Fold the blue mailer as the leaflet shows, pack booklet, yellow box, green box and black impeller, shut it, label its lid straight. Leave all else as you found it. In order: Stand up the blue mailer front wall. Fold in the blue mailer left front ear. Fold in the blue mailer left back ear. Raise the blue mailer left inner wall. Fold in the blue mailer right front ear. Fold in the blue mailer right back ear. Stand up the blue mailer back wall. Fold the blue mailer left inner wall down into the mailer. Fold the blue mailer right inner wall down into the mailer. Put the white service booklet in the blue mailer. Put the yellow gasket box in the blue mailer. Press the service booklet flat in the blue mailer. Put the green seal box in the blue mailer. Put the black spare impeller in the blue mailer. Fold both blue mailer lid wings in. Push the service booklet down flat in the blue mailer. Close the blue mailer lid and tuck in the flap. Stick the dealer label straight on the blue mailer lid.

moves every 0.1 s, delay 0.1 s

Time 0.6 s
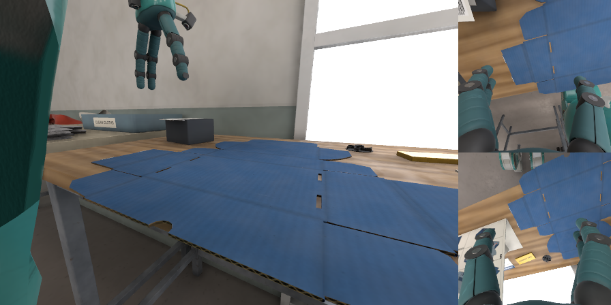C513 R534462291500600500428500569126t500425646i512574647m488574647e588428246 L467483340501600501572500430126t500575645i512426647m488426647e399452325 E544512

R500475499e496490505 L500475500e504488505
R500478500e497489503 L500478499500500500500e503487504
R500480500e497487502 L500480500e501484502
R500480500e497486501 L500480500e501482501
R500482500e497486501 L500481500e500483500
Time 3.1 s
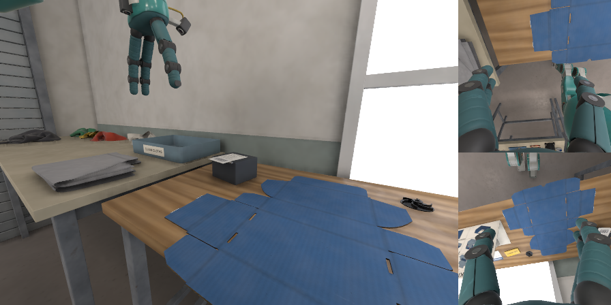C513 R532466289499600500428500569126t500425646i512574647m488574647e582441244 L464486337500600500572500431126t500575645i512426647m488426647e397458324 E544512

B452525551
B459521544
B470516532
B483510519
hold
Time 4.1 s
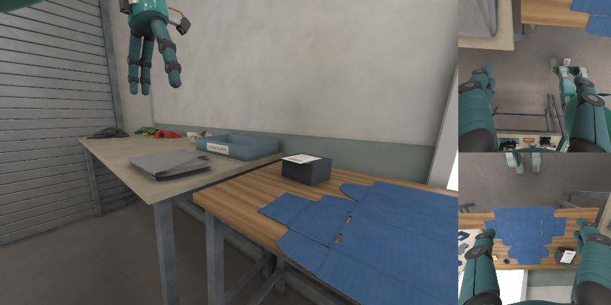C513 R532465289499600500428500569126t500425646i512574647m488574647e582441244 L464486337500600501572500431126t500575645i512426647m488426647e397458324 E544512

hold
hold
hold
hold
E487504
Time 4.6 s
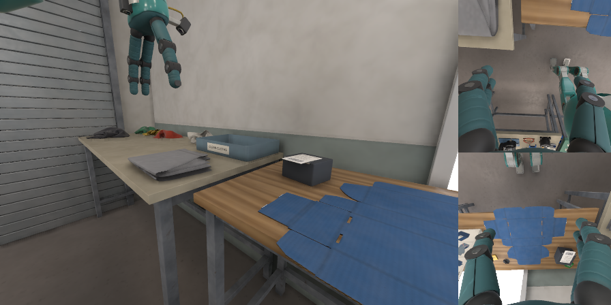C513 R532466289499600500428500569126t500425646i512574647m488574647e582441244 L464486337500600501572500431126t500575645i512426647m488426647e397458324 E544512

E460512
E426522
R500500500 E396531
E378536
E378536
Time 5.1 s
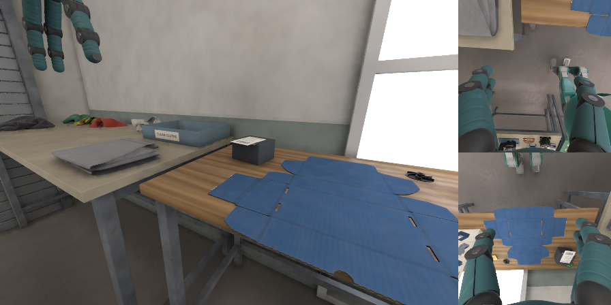C519 R506463297499600500407500536126t500425646i512574647m488574647e569438275 L426483316500600500593500463126t500575645i512426647m488426647e369455278 E522519

E394531
E425522
hold
hold
hold
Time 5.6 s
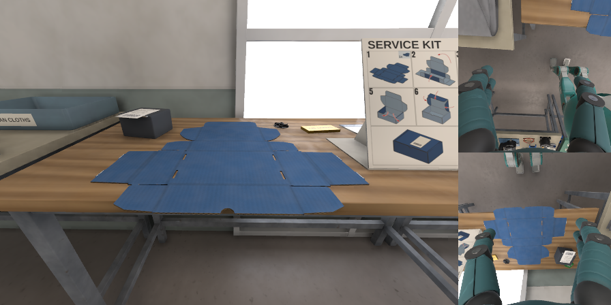C526 R480461295500600500400500498126t500425646i512574647m488574647e547436298 L398481281499600500600501502126t500575645i512426647m488426647e360453225 E499526

hold
hold
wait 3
L500501501500498500500
L499502502501496499500
L498502504501493498500
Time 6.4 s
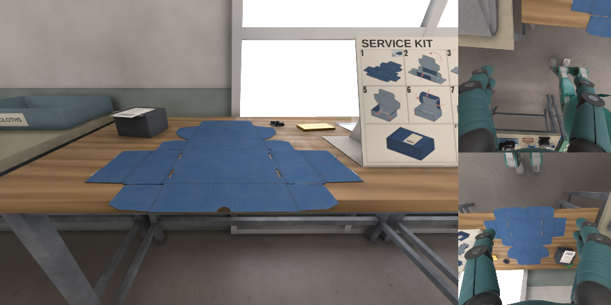C526 R479461294500600500400500498126t500425646i512574647m488574647e546436299 L398481281500600501600500505126t500575645i512426647m488426647e360453224 E499526

L497503506501490498500e499505501
L497505507502487498500e499509503
L497506508502484497500e498511501
L497507510502481496500e498511501
L497508513502478495500e498512502
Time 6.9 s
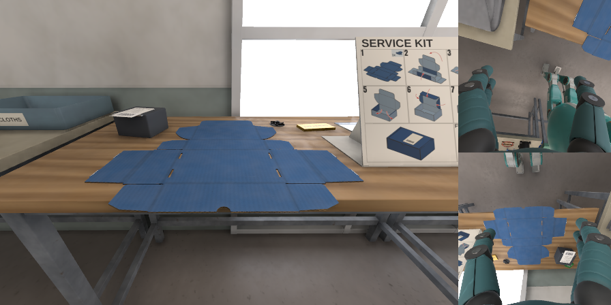C526 R479461294500600500400500498126t500425646i512574647m488574647e546436299 L396484285505600504595494531126t500575645i512426647m488426647e359457224 E499526

L497509515502476494500e499513505
L498511516501475494500e499516507
L499512518501474493500e499518508
L500513520501472492500e499518508
Re499501501 L502514522500470492500e501518511
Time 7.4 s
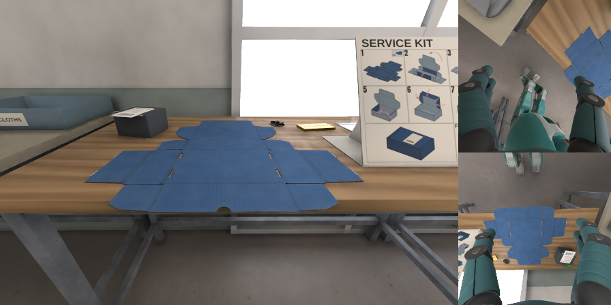C526 R479460295500600500400500497126t500425646i512574647m488574647e546435299 L395490295514598511568482571126t500575645i512426647m488426647e359465228 E499526

L504516524499469491500e502519514
L507515526498468490500e503519516
L509517527497469490500e504518517
L512517529496469490500e506519522
L516516531496468491500e507518524
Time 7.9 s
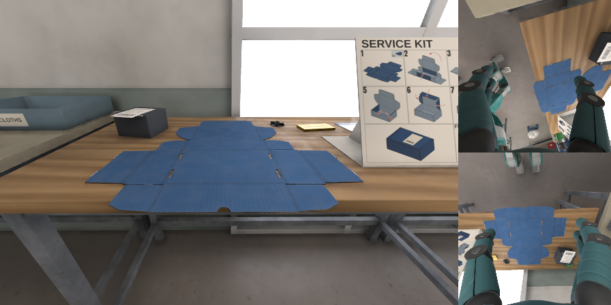C526 R479461294500600500400500498126t500425646i512574647m488574647e546436299 L400499309523596517513479597126t500575645i512426647m488426647e361476237 E499526

L520516531495469491500e509517526
L522515531494470491500
L525513532494470491500
L528513531494471492500
L531510530495473492500e514506528
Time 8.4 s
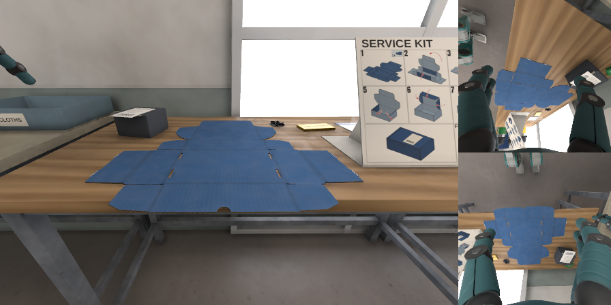C526 R479461294500600500400500498126t500425646i512574647m488574647e546436299 L413507327528594521456493590126t500575645i512426647m488426647e367483253 E499526

L533509530495473493500e515501529
L534507529495474494500e517499530
L534505527495475495500e518498529
L534503525496476495500e519495528
L534503523497478496500e519494526
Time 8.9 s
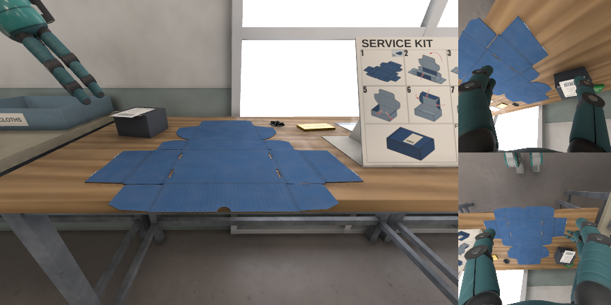C526 R479461294500600500400500498126t500425646i512574647m488574647e546436299 L431510342527593526420507559126t500575645i512426647m488426647e376482269 E499526

L533501521498479497500e519492525
L531499519498480497500e518490523
L529498518499481497500e518489521
L527497517500483498500e518488519
L525497514501485498500e516487516
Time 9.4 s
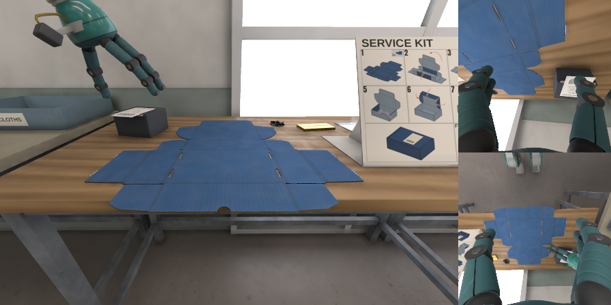C526 R479460294500600500400500498126t500425646i512574647m488574647e546436299 L448510353521592532404513527126t500575645i512426647m488426647e387476281 E499526

L522497512501486498500e515489514
L519496511501487498500e514490512
L516496510502489499500e512490510
L513496508502491499500e510491508
L511497506502493499500e509493507
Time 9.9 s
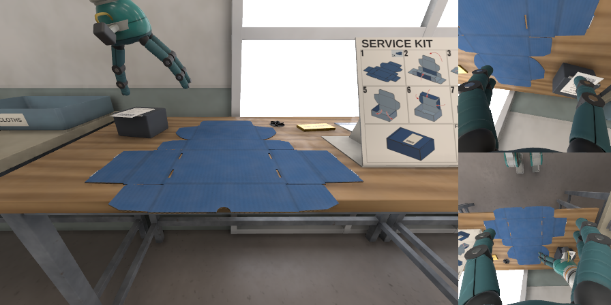C526 R479461294500600500400500498126t500425646i512574647m488574647e546436299 L457508359516591538401515505126t500575645i512426647m488426647e394471288 E499526

L508497505501495499500e507494505
L506498503501496500500e505495504
hold
L501500501
L500499501
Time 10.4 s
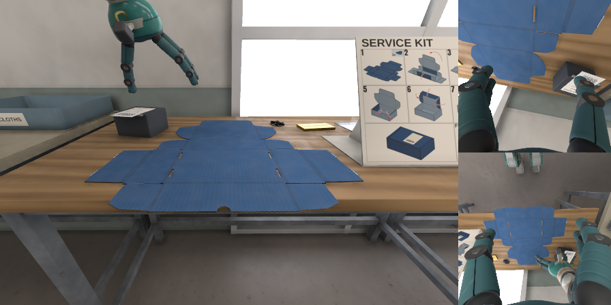C526 R479460294500600500400500498126t500425646i512574647m488574647e546436299 L460507361513590541401515499126t500575645i512426647m488426647e396469289 E499526

hold
hold
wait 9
R503505504501500500500e508497500 L500502500t500498501i500502501m500502501
R507511510502500501500e517494500 L500504500t500493503i500505502m500505502
R513520518503500501500e527493500 L500508500t500496501i500502501m500502501
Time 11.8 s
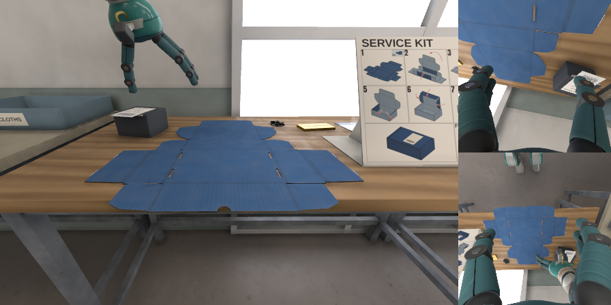C526 R481463297499600501400499498126t500425646i512574647m488574647e550435299 L460508361514590541401515499126t500573646i512428647m488428647e396469289 E499526

R518527524504501501500e534493499 L499510500t500492503i500506502m500506502
R521532528505501502500e537495498 L499513499t500501498i500500499m500500499
R522533529505500502500e534504500 L499513500t500500498i500506499m500506499
R521533528505500502500e529512503 L499514500i500503498m500503498
R521532528505501502500e526519503 L498514500t500495499i500505499m500505499e499507500
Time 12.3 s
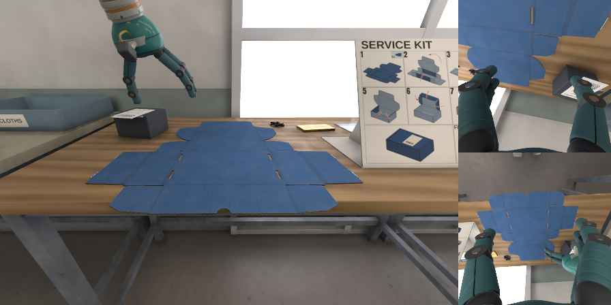C526 R491480311496599509400496498126t500425646i512574647m488574647e567435299 L459515361514590541401515499117t500569646i512434647m488434647e396472289 E499526

R521530528506501502500e526519502 L498510500t500496499i500503499m500503499e498505498
R521532528506501502500 L498511500500499499500t500493500i500504500m500504500e498505498
R521535528505501502500 L499514500t500497500i500504500m500504500
R521533529505500502500 L498513501500500500500t500494500i500505500m500505500
R522533529505500502500 L499514500t500497500
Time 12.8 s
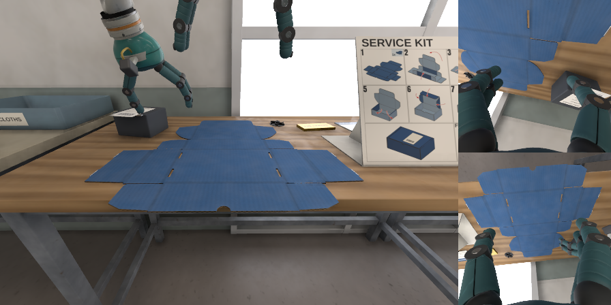C526 R503497327492598519400493499126t500425646i512574647m488574647e580446299 L459521361514590541401516498104t500562646i512440647m488440647e395475288 E499526

R522533529506501502500 L499513499t500494500i500505500m500505500
R522534529506501502500 L499513499t500493500i500505500m500505500
R521534529506501502500 L498513500t500494500i500505500m500505500
R521532529506501502500e516516495 L498513501t500494500i500505500m500505500
R521531527505500502500e514515495 L499512500i500505500m500505500
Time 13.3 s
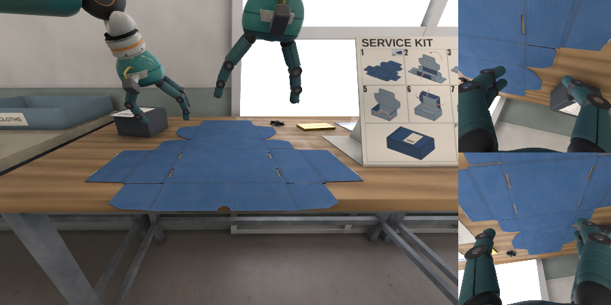C526 R514515343489595529401489500126t500425646i512574647m488574647e590457298 L458528361514590541401516499089t500553646i512447647m488447647e394479287 E499526

R521531527505500502500e513517495 L499512499t500494500i500505500m500505500
R521534528505501502500e511519496 L499513500t500496500i500505500m500505500
R521532528506501502500 L499512501t500499500i500505500m500505500
R520530526506500502500 L498513500t500499500i500505500m500505500
R515522519504500501500 L499509500t500498500
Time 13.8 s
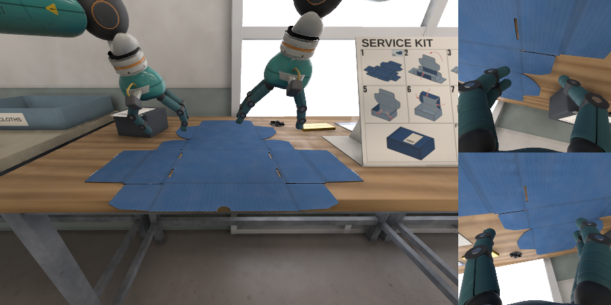C526 R525532358486591538401485499126t500425646i512574647m488574647e596467295 L457535361514590541401516499077t500549646i512454647m488454647e394482286 E499526

R510514512503500501500 L499506500t500497500
R504506506 Lt500499500
R501502502 Lt500495500i500505500m500505500
Lt500498500i500501500m500501500
Lt500498500i500502500m500502500
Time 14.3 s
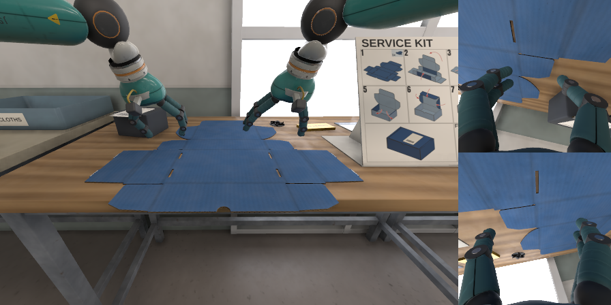C526 R528536361485590541401484498126t500425646i512574647m488574647e597470295 L457536361514590541401516499069t500544646i512458647m488458647e394483286 E499526

Lt500501500i500498500m500498500
R500502500 L501502500
R499504499 L501504500
R499508499 L501508499
R499511498 L500511499
R499513498 L500513499
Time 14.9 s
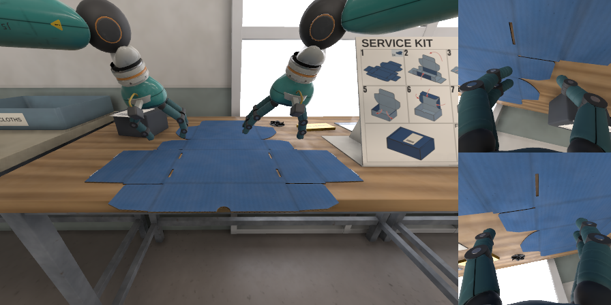C526 R528540361485590541401484499126t500425646i512574647m488574647e596471295 L457540361514590541401516498071t500545646i512457647m488457647e395484286 E499526

R499513498 L501512500
R500510499 L501509500
R500506499 L500506500
hold
R500501500 L500501500
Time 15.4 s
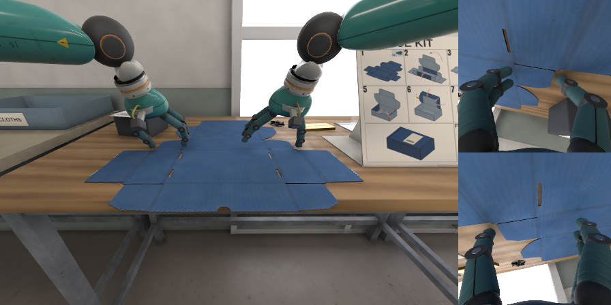C526 R527544360485590541401484498126t500425646i512574647m488574647e596474295 L457544361514590541401516499071t500545646i512457647m488457647e395487286 E499526

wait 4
R499501500
L501501500
R500501499
R500501497 L503501497
R501501494 L505501495
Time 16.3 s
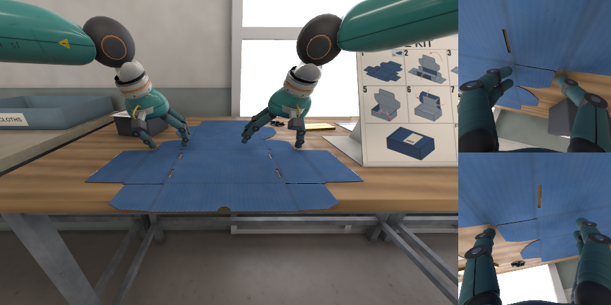C526 R527545360485590541401484498126t500425646i512574647m488574647e596474295 L458544361513590541401515499072t500546646i512457647m488457647e395487286 E499526

R502501490 L506502491
R504502487 L508503488
R505502486 L508503485
R505504486 L508504484t500499499
R504505491 L506505488
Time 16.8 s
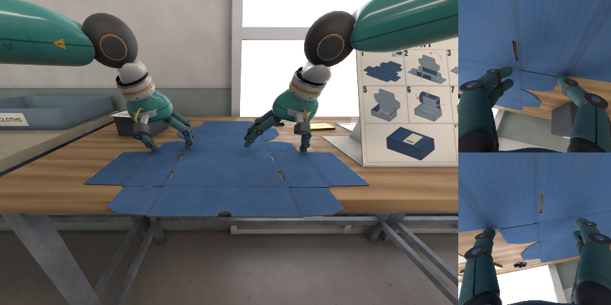C526 R529545353485590541401485498126t500425645i512574647m488574647e600474292 L462544355513590541401515499072t500546645i512457647m488457647e395488285 E499526

R502506495 L504505493t500498500
R501505497 L503505496
R501505497 L502504497
hold
hold
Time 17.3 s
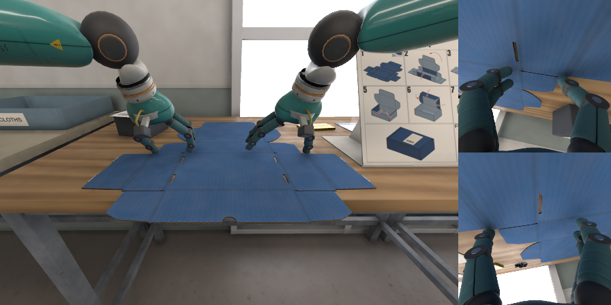C526 R530545352486590542401486497126t500424645i512574647m488574647e601474292 L463544353513590542401514499072t500546645i512456647m488456647e395488285 E499526

Lt500497501
hold
R501504499
R502502500498502502500 L500503500
R503499501 L499502501499500498500t500495496i500502496m500502496
R505492502499502503500t500501500 L497499502499500497500t500495500i500503500m500503500
R505485502499502503500 L496495504t500489499i500508499m500508499
R499481496499501502500 L495489505500499498500t500485498i500511498m500511498
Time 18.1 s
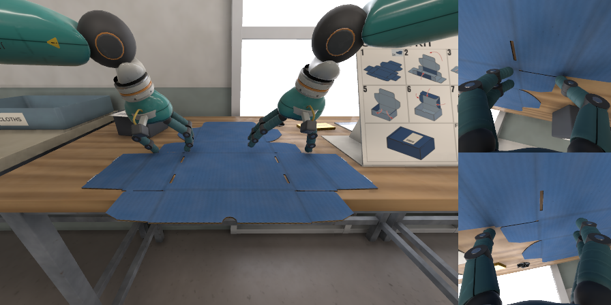C526 R531542352485590540401483500126t500426646i512574647m488574647e602472291 L461543353514590540401516499063t500541644i512460645m488460645e394487284 E499526

R491482487t500499500 L495487506500499498500
R481488474499500500500 L495487508501499495500t500486496i500511497m500511497
R474493464498500500500 L496487511503499490500t500511498i500494496m500494496
R470496459 L496490516504498485500t500510498i500492500m500492500
R469498458498500500500e485500509 L496493520505497481500t500505499i500496500m500496500
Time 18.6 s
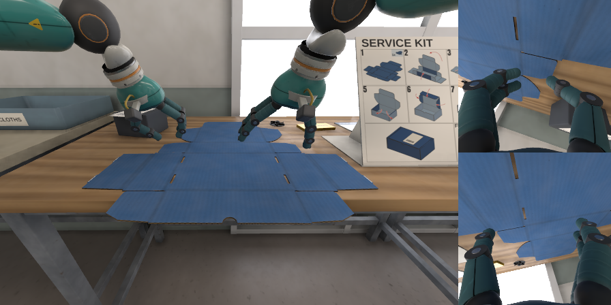C526 R521536338484591538401483501126t500425645i512574647m488574647e600470293 L459536359526586544405530497051t500535641i512466641m488466641e390486282 E499526

R468499456e481501511 L497494523506496478500t500503496i500499493m500499493
R467499455498500500500e477503512 L496494524506496476500t500501495i500501493m500501493
R468500455498499500500 L496495524505497476500t500502495i500500494m500500494
R469501456498499500500 L496495524504498476500t500500496i500502494m500502494
R471505457498500500500 L496496523503499477500
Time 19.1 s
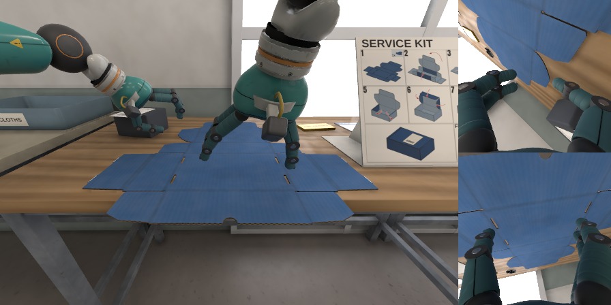C526 R504535313484592535401483500126t500425645i512574647m488574647e587473299 L458533372556563553427568497052t500536635i512466634m488466634e388495276 E499526

R475508462498500500500 L496496521503499479500t500499498
R482509471 L497497516502499484500t500498497
R489507482 L498499510502500490500t500497499i500501500m500501500
R495504491 L500499504501500495500t500497501i500503499m500503499
Lt500499498i500499500m500499500
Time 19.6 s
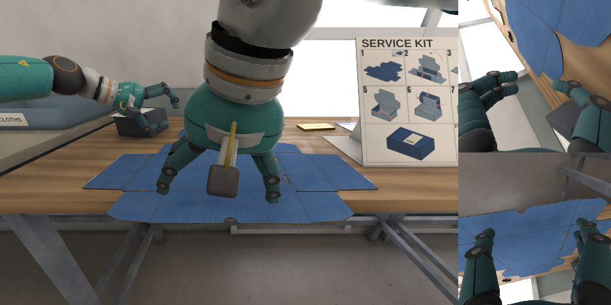C526 R495539299484593534401483501126t500425645i512574647m488574647e576478302 L457531379570545555446584499047t500533632i512469631m488469631e392503276 E499526

Lt500500498i500499500m500499500
hold
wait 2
R500502500
R501505500
R501509499500499499500
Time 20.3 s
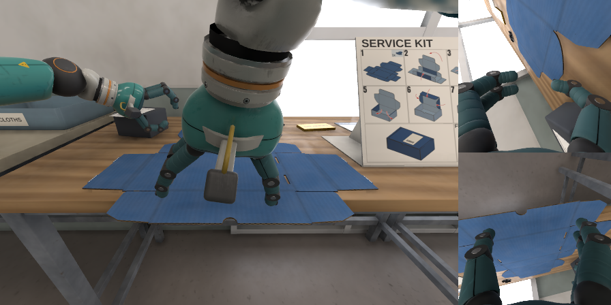C526 R495539299484593533401483501126t500425645i512574647m488574647e576479301 L457531379570545555446584499047t500533630i512468630m488468630e392503276 E499526

R501511500501499499500
R501510500
R501509500
R500508500
R500507500
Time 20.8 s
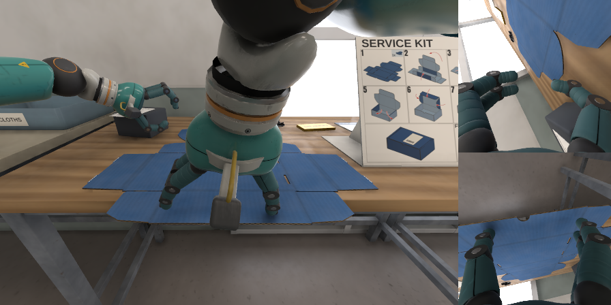C526 R496544299485593534401484500126t500424645i512574647m488574647e576482301 L457531379570545555446584499047t500533630i512468630m488468630e392503276 E499526

R500507500
R500508500500500500500t500501500
R501507500
R501505499
hold
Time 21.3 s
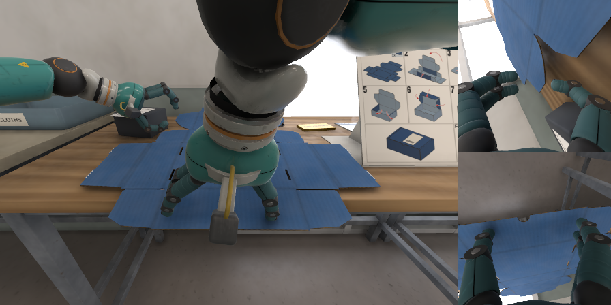C526 R496547299486593534401485500126t500425645i512574647m488574647e575483301 L457531379570545555446584499047t500533630i512468630m488468630e392503276 E499526

hold
hold
Rt500502501
L502502500
L505505498501501501500
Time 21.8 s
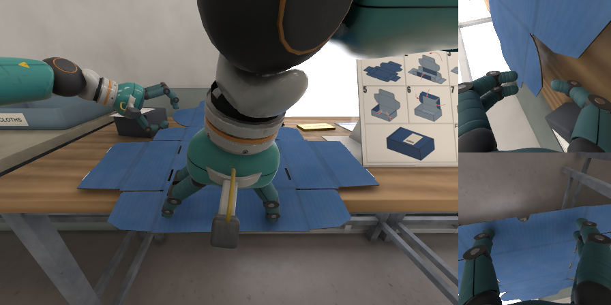C526 R496547299486593534401485500126t500424645i512574647m488574647e575483301 L457531379570545555446584499047t500533630i512468630m488468630e393504276 E499526

L511508497501503502500
Rt500502501 L518509496501506503500
L524507497501510504500
L528504497500513504500
R500499501500500501500 L526500498500513503500
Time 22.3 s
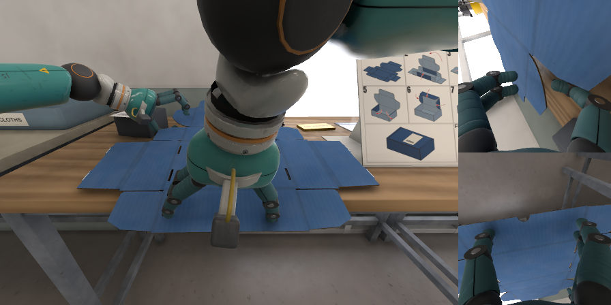C526 R496547299486593534401485500126t500425645i512574647m488574647e575483301 L468535377575548546442581508047t500533630i512468630m488468630e399505280 E499526

R500495501501500501500t500502501 L521499499501511502500
R500489502503500500500e498490502 L513498499501507502500
R501483504505500499500 L506497500500503501500
R501481507507500498500t500499500 L501497500
R502484514509500497500 L500498500t500500499
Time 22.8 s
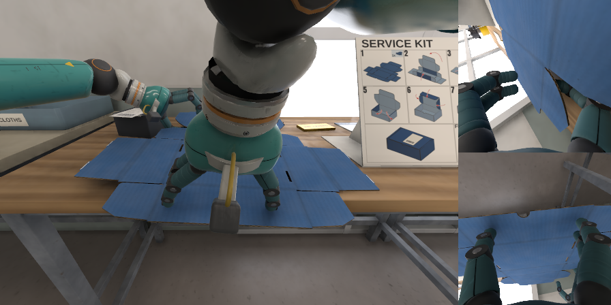C526 R496541301488590541401487499126t500426646i512574647m488574647e574478302 L474534376578550537442580515047t500533630i512468630m488468630e404503284 E499526

R503488524512501496500t500499499 L500497500
R504493534515501495500 L500497500
R504499536514501496500 L500497500
R503505533509501497500 L500497500
R502510526505501498500 L500498499502501500500
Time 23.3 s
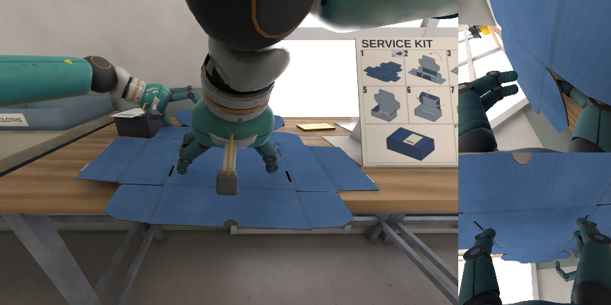C526 R498538318495580560400494498126t500425645i512574647m488574647e572476303 L474533376578550537442580515048t500534629i512468630m488468630e403503284 E499526

R501512518e500503500 L500498497505502500500
R500513511e500503500 L500499494508503500500
R500511506 L500499492511503500500
R500510503 L500500492513503500500t500499500
R500510502 L501501492512503500500
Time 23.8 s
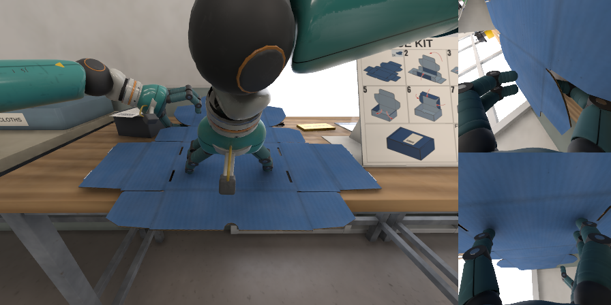C526 R498544324496579561400495499126t500425645i512574647m488574647e572478302 L474532373580544541443576531048t500534630i512468630m488468630e400506280 E499526

R501509502 L501500493510503500500
R501508501t500501501 L501500495507502500500
L501500497505501500500t500497499
hold
Rt500502501 Lt500496499
